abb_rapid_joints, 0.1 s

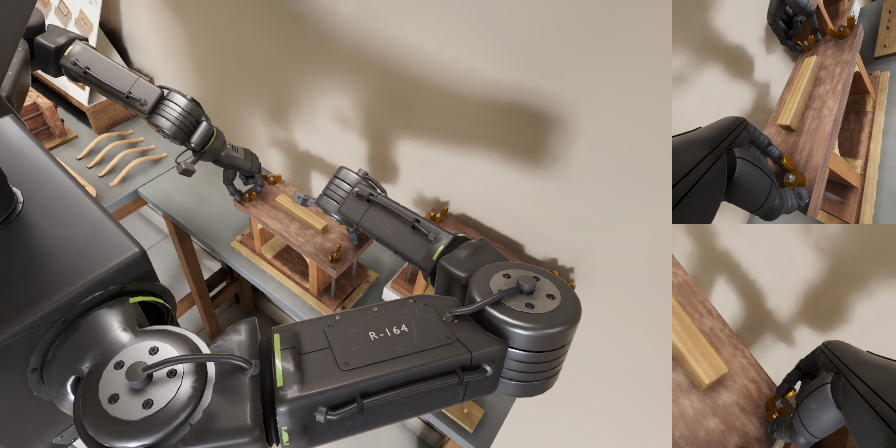R joints 90 38 -106 117 46 -63 77, 497 -60 155, -1 1 -100, 96 29 0, 10, tips 7 23 104, 13 56 105, 5 37 60, -9 34 52, -18 33 48. L joints 100 64 -119 134 49 -46 52, 418 161 155, -1 1 -100, -82 57 1, 11, tips 16 -23 104, 13 -57 105, 5 -36 61, -8 -34 54, -18 -33 48. Torso joints 754. Base. Camera 66 -385 761, 51 44 -74, 68 -73 3
T_ROB_R: MoveAbsJ [90.2,37.6,-105.8,117.0,45.9,-62.7,77.1], vmax, fine, tool0;
T_ROB_R: g_MoveTo 10.4;
T_ROB_R: Set_thumb [7.4,23.3,103.6];
T_ROB_R: Set_index [13.4,56.0,105.1];
T_ROB_R: Set_middle [5.2,36.5,60.3];
T_ROB_R: Set_ring [-8.6,34.0,52.4];
T_ROB_R: Set_little [-18.0,33.4,47.7];
T_ROB_L: MoveAbsJ [100.0,64.1,-119.4,134.4,49.0,-46.0,52.0], vmax, fine, tool0;
T_ROB_L: g_MoveTo 11.0;
T_ROB_L: Set_thumb [15.6,-22.8,104.4];
T_ROB_L: Set_index [12.8,-56.5,105.1];
T_ROB_L: Set_middle [5.4,-36.4,60.8];
T_ROB_L: Set_ring [-7.9,-34.4,54.1];
T_ROB_L: Set_little [-17.9,-33.2,48.3];
Set_torso [753.7];
Set_base [0.0,0.0,0.0];

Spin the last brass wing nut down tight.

T_ROB_R: MoveAbsJ [94.4,41.2,-109.3,114.7,57.4,-45.7,50.5], vmax, fine, tool0;
T_ROB_R: g_MoveTo 17.6;
T_ROB_R: Set_thumb [15.0,17.6,104.6];
T_ROB_R: Set_index [12.1,60.3,105.1];
T_ROB_R: Set_middle [4.8,36.7,62.0];
T_ROB_R: Set_ring [-8.6,33.9,54.1];
T_ROB_R: Set_little [-17.8,33.3,49.1];
T_ROB_L: MoveAbsJ [95.8,60.5,-114.0,139.0,39.5,-64.5,79.9], vmax, fine, tool0;
T_ROB_L: g_MoveTo 16.5;
T_ROB_L: Set_thumb [11.9,-18.6,104.4];
T_ROB_L: Set_index [12.7,-59.1,105.1];
T_ROB_L: Set_middle [5.4,-36.3,62.6];
T_ROB_L: Set_ring [-8.4,-34.4,54.8];
T_ROB_L: Set_little [-17.9,-33.2,49.3];
Set_base [0.1,0.1,0.0];
